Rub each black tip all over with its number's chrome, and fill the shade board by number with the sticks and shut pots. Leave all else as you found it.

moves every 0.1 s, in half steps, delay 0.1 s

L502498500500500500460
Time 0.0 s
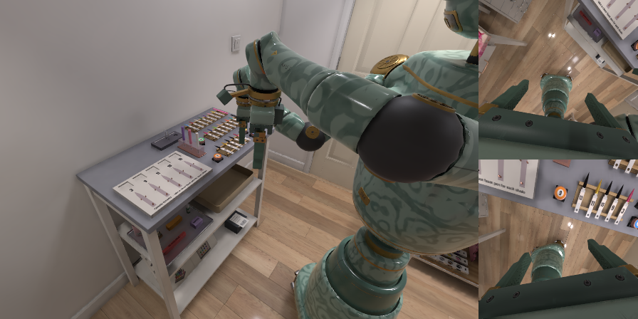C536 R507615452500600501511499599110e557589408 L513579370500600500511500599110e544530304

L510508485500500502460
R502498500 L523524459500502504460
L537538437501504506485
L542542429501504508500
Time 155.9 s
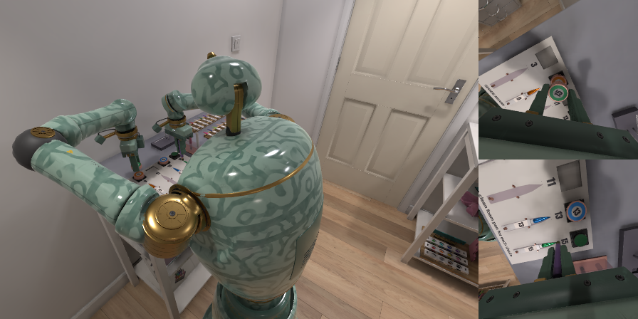C536 R443640454500600500418500557011e501598496 L408637424500600500473500596036e398570353

R539498467
R537500474
R525500487
R510500501
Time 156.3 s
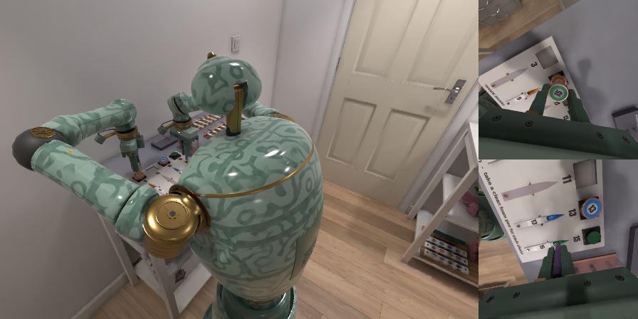C536 R450639449499600501418499557011e502597497 L408636424500600500473500596036e398570353

R495502509
R482502516
R467504524
R457506527
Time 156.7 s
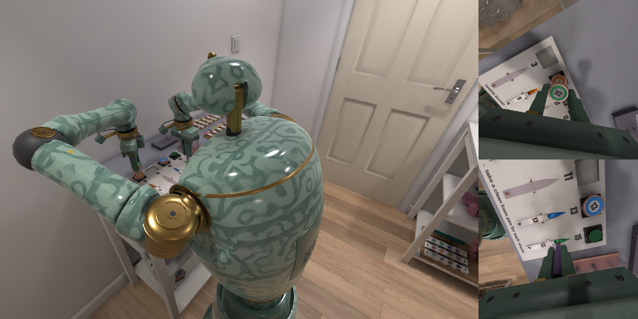C536 R449639450500600500418501557011e503597497 L408636424500600500473500596036e398570353

R468504518
R487502506
hold
hold
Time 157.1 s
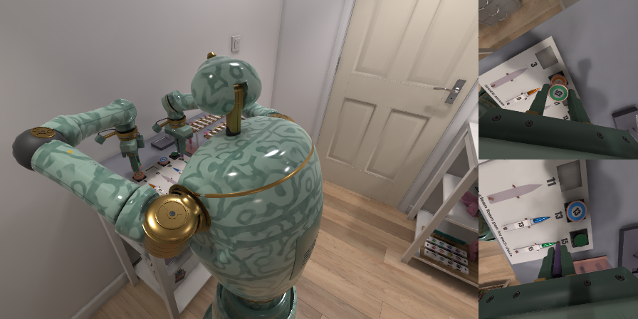C536 R443640454501600500418500557011e500598496 L408636424500600500473500596036e398570353

hold
R500482500
R498464502
R492450517
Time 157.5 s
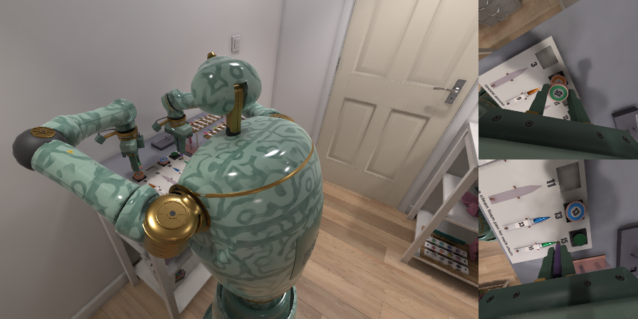C536 R443638454500600500418500557011e500597496 L408636424500600500473500596036e398570353

R482450538
R468470568e500498500
R460494589
R469504600500500502500
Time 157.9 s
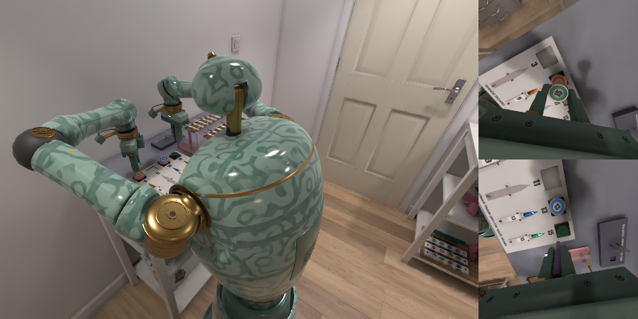C536 R438630465501600499418501557011e500593496 L408636424500600500473500596036e398570353

R489500600
R514500585
R529502563
R524504533
